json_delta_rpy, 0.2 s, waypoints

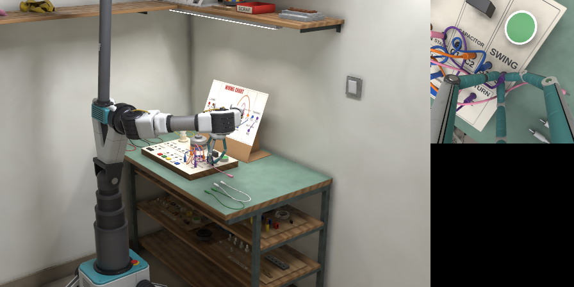R 499 -160 879, 0 25 -97, 0 -97 -25, 7, tips 0 -10 200, 6 7 199, -10 3 200. Base. Camera -1109 -2290 1935, 57 75 -34, 79 -61 0

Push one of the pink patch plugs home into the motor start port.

{"arm": {"position": {"x": 0.8, "y": 0.6, "z": -0.2}, "rotation": {"roll": 0.6, "pitch": -2.4, "yaw": 9.5}, "grip": 0.00, "thumb": {"thumb_x": 0.0, "thumb_y": 12.4, "thumb_z": -4.4}, "index": {"index_x": -11.9, "index_y": -10.3, "index_z": -5.2}, "middle": {"middle_x": 15.5, "middle_y": -6.2, "middle_z": -6.0}}, "base": {"forward": -0.1, "left": 0.0, "turn_left": 0.0}}
